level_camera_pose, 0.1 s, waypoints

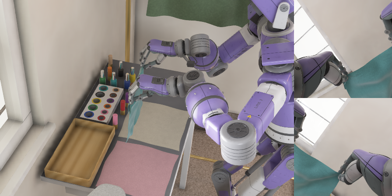R 28 963 1384, -57 82 9, -81 -58 13, 0, tips 16 34 124, 21 49 125, 4 47 125, -13 47 121. L -4 963 1187, -57 82 9, 81 58 -13, 0, tips 18 -37 124, 22 -50 126, 4 -45 124, -13 -47 122. Base. Camera 1281, 3 63 78, 100 -4 0
R507741596443582509419442513000t500500500i500500500m500500500r500500500 L499741547443582509581558487000t500500500i500500500m500500500r500500500 B500500500

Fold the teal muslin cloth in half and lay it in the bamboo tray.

Rt501513496i499491497m501495498r500501500 L499741547444582509581557487000t499488496i498510496m500503498 B547565477
